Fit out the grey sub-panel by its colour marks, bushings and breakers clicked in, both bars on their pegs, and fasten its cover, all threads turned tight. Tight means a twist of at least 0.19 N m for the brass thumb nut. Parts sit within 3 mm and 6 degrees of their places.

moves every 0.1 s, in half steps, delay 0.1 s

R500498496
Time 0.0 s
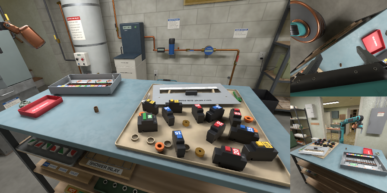C529 R382535347500600500423500564110

B501504500
B503514500
B506528500
B508542500
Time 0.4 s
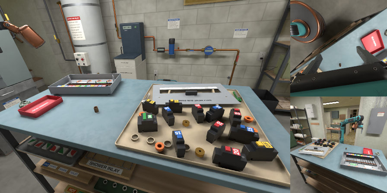C529 R380534349500600500423500564110

B510552500
B512560500
B513563500
B513564501
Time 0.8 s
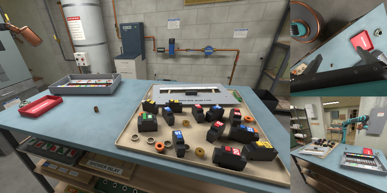C529 R366535367500600500423500564110

R502496496 B512560501
B511554500
B509543500
B506531500
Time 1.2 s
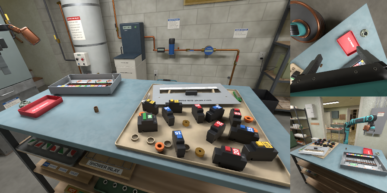C529 R351535386500600500423500564110

B503516500
hold
hold
hold
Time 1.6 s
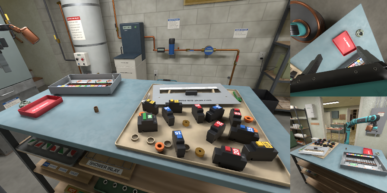C529 R347534390500600500423500564110

hold
hold
hold
R504498496
R524502494
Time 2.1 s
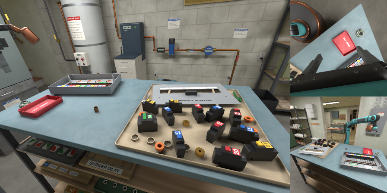C529 R347535390500600500423500564110

R547510490500500500460
R583516485500500500460
R609522481500500500460
R625526480502498500460
